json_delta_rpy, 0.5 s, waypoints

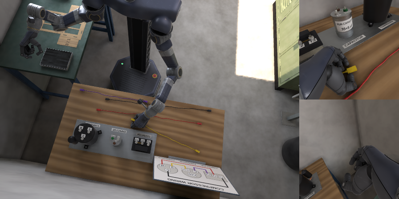R 499 -362 346, 51 57 -64, 74 -67 0, 13, tips 17 27 107, 18 67 108, 6 44 74, -10 40 66, -21 39 59. L 553 227 -4, -3 -47 -88, -100 8 -1, 12, tips 18 -28 106, 18 -66 108, 6 -44 74, -10 -40 66, -21 -39 60. Base. Camera 823 381 1360, -31 -8 -95, -37 93 5

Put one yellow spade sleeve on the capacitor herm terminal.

{"right": {"position": {"x": 0.2, "y": 0.0, "z": 0.0}, "rotation": {"roll": -0.1, "pitch": 0.1, "yaw": 0.0}, "thumb": {"thumb_x": 0.1, "thumb_y": 0.1, "thumb_z": 0.3}, "index": {"index_x": 0.0, "index_y": 0.1, "index_z": 0.0}, "middle": {"middle_x": -0.1, "middle_y": 0.1, "middle_z": -0.5}, "ring": {"ring_x": -0.1, "ring_y": 0.1, "ring_z": 0.2}, "little": {"little_x": 0.3, "little_y": 0.0, "little_z": 0.0}}, "left": {"position": {"x": -0.4, "y": -0.3, "z": -2.2}, "rotation": {"roll": 0.1, "pitch": 0.2, "yaw": -0.1}, "grip": 0.03, "thumb": {"thumb_x": -0.8, "thumb_y": -5.3, "thumb_z": 0.2}, "index": {"index_x": 0.2, "index_y": 8.9, "index_z": 0.0}, "middle": {"middle_x": 0.0, "middle_y": 0.0, "middle_z": 0.1}, "little": {"little_x": 0.3, "little_y": 0.0, "little_z": 0.1}}}
